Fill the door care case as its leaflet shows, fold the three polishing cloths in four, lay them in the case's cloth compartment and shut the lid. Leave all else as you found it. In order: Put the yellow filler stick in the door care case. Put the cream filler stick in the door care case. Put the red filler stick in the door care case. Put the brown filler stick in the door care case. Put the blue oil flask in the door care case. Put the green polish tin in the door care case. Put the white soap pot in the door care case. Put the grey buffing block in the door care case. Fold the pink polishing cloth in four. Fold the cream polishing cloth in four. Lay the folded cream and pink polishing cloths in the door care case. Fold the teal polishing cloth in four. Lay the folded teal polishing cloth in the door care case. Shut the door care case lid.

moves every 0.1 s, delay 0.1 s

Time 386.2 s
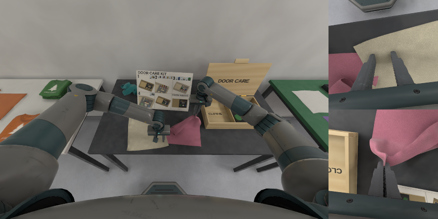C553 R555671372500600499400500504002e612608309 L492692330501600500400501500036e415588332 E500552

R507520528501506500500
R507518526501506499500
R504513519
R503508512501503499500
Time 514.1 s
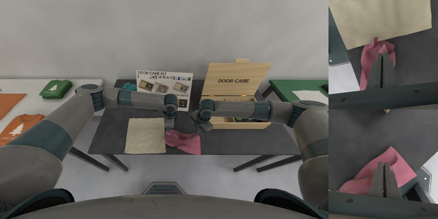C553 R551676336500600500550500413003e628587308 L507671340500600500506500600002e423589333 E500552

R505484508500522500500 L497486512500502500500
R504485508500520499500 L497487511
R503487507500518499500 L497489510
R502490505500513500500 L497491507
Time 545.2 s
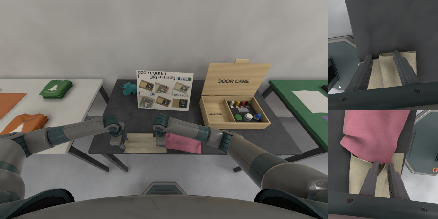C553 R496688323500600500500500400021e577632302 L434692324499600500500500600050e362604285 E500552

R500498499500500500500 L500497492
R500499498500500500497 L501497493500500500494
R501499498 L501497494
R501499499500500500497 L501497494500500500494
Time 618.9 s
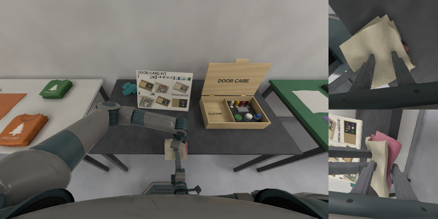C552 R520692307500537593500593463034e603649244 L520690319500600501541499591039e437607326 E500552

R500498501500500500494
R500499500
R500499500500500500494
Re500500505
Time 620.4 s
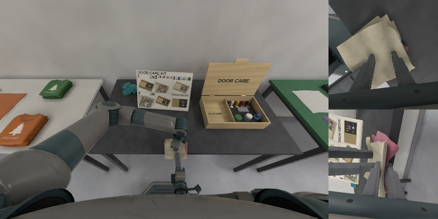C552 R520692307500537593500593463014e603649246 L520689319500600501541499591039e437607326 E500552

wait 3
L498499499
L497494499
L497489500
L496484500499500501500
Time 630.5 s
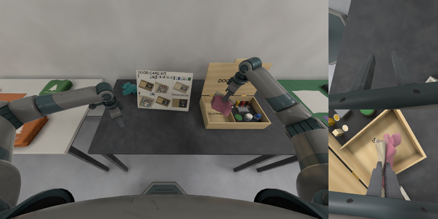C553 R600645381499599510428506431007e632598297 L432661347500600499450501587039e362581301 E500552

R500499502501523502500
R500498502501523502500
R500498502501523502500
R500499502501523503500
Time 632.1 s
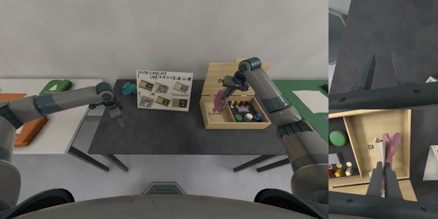C553 R600645385499599515404495529006e628604298 L432661347500600499450501587039e362581301 E500552

hold
hold
hold
R500499500501508501500
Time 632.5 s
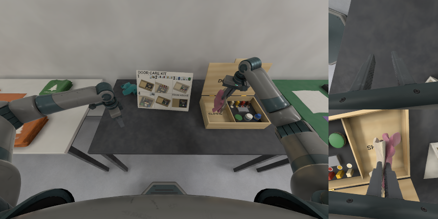C553 R600645385499599515405494531006e627605298 L432661347500600499450501587039e362581301 E500552

R500499501501515502500
R500499502501520504500
R500499503501522504500
R500500503501522504500
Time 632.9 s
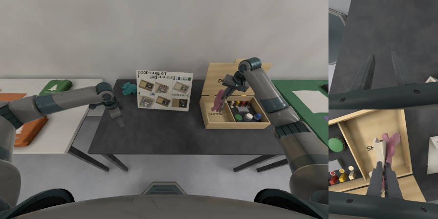C553 R600645386498599516410491543006e626606298 L432661347500600499450501587039e362581301 E500552

R500499503502523504500
R500499502502523504500
R500499502502523504500
R501500502501522504500
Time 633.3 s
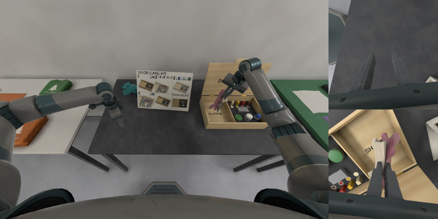C553 R600645387498598518425486565006e624608298 L432661347500600499450501587039e362581301 E500552

R501500503501522504500
R500499503501522504500e493504503
R500499503502522504500
R500499503502523504500
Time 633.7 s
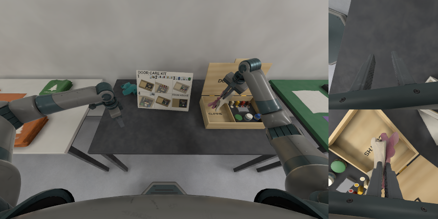C553 R601646388498598520446483582006e622611298 L432661347500600499450501587039e362581301 E500552

R500499502502523504500
R500500502501523504500
R500500503501522504500
R501500503502521504500
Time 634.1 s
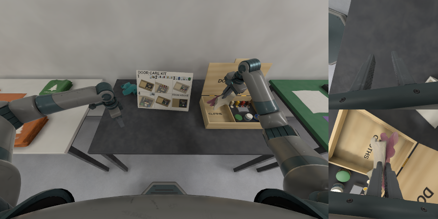C553 R601646390499598522470479593006e619613298 L432661347500600499450501587039e362581301 E500552

R501501504503520504500
R500506507504516503500
R500512510505512502500
R500518514507507501500
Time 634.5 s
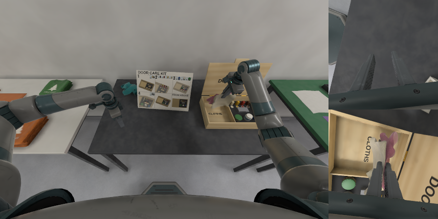C553 R601647391500597524494476597006e616616298 L432661347500600499450501587039e362581301 E500552

R500522516509503501500
R500523516510501501500
R501523515509500500500
R500521512508500500500
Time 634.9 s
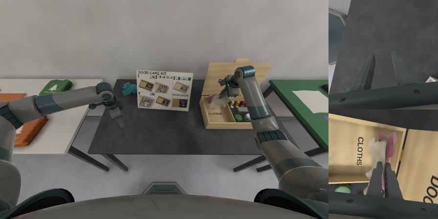C553 R601654397500595533500467595006e614620296 L432661347500600499450501587039e362581301 E500552

R500519509506500500500
R500514505
R500508502
hold
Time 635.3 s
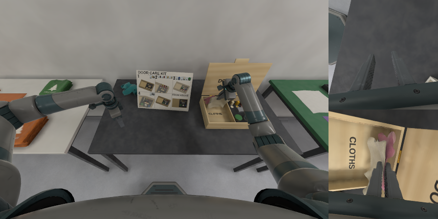C553 R601661401500592539500461592006e612623293 L432661347500600499450501587039e362581301 E500552

hold
hold
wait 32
R500500497501500500500
R500501495502501500500
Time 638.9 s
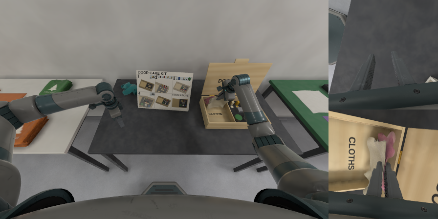C553 R601662401500592540500460592006e612624293 L432661347500600499450501587039e362581301 E500552

R501504490504501500500
R502506485506501500500
R502508481507500500500e510513471
R502508480507500500500 L500499499
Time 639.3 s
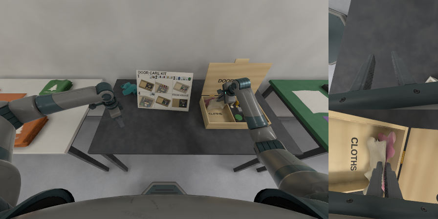C553 R601664398500590544500456590006e613626288 L432661347500600499450501587039e362580301 E500552

R502508480507500500500
R501509480507500500500
R501510481507500500500
R501511482507500500500
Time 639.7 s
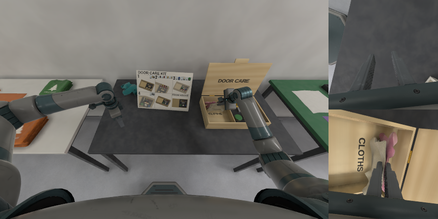C553 R602667391501586551500449586006e617631277 L432661347500600499450501587039e362581301 E500552

R501512484507500500500
R501512485507500500500
R500513486507500500500
R501513486507500500500
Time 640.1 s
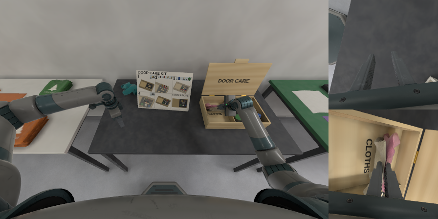C553 R602671386500582558500442582006e618635267 L432661347500600499450501587039e362581301 E500552

R500514488507500501500
R500515490506500500500
R500515491506500500500
R500515492505501500500
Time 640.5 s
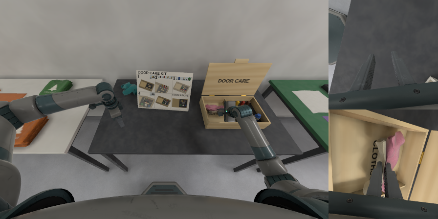C553 R602677383500577564500436577006e618638258 L432661347500600499450501587039e362581301 E500552

R500514493505501500500
R500513495
R499513496503500500500e498503492
R500511497e499502495
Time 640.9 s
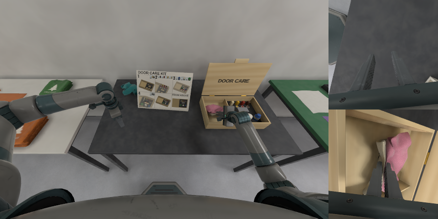C553 R602682381501574567500433574006e616641252 L432661347500600499450501587039e362581301 E500552

R500509498
R500506498501500500500
R500503499
hold
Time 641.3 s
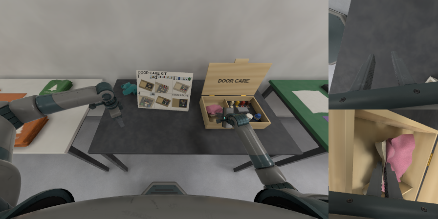C553 R602684380501573569500431573006e615642250 L432661347500600499450501587039e362581302 E500552

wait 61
R500500499
R500498498499500500500
R501494497497500500500
R501490496
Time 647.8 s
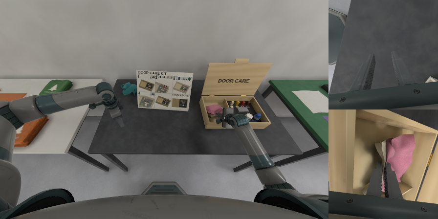C553 R602684380501573569500431573006e615642250 L432661347500600499450501587039e362581302 E500552

R501487495497500501500
R500486494497500501500
R500486492
R500487491498499500500
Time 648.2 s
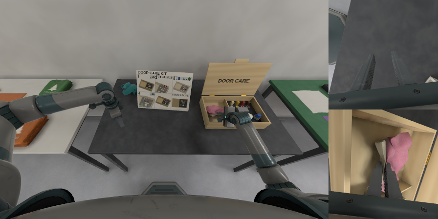C553 R602681379500575566501434575006e617640251 L432661347500600499450501587039e362581301 E500552

R500488490
R500488490499500500500
R500490492
R500493494
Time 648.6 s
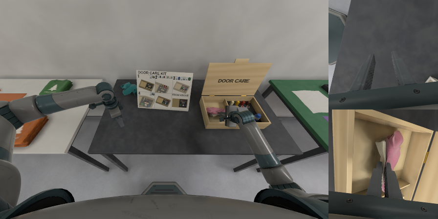C553 R602677376500576564500436576006e619639250 L432661347500600499450501587039e362581301 E500552

R500495496
hold
R500498499500500500500
hold
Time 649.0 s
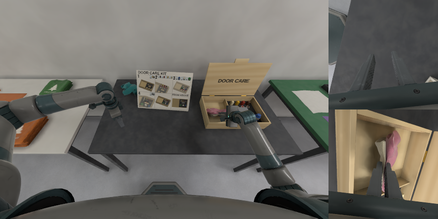C553 R602675375500577564500436577006e620639249 L432661347500600499450501587039e362581301 E500552

hold
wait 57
R500502498499500500500
R500505497497500500500
R500509497496500500500
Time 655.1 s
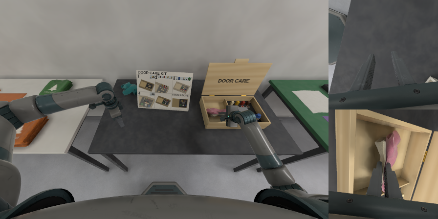C553 R602675375500577564500436577006e620639249 L432661347500600499450501587039e362581301 E500552

R500511496494500500500
R499512496494500500500
R499511496494500500510
R499507497496500500503
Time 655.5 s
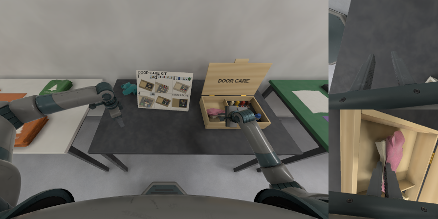C553 R602679374500581559500441581006e620639251 L432661347500600499450501587039e362581301 E500552

R500503500498500500504
R500499501499500500500e502497507
R500497502500500500513
R500496502
